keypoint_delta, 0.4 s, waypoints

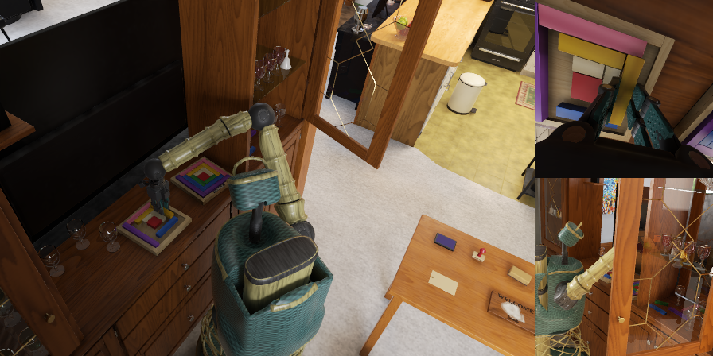R -358 1345 1153, 0 100 1, 52 -1 86, 23. Base. Camera 2307, 6 70 71, 100 -8 0

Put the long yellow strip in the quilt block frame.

R497508499494500487509500513 B500500500
